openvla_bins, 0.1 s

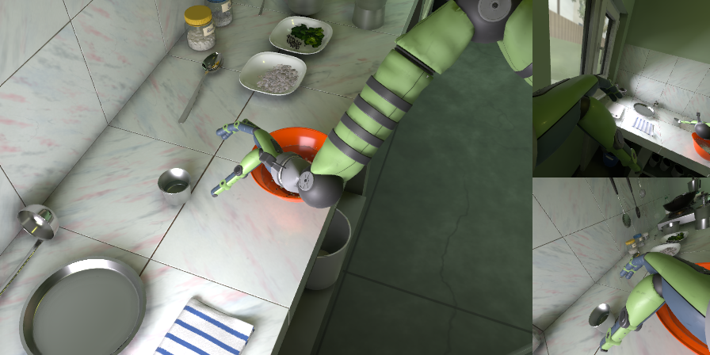R -92 -32 1075, -81 24 53, 8 -86 51, 118, tips 15 -28 141, 23 110 144, 6 110 144. L 266 304 482, -39 -13 91, 92 -3 39, 118, tips 15 27 141, 23 -110 144, 6 -110 144. Camera 928, -3 -64 -77

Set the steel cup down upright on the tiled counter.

done
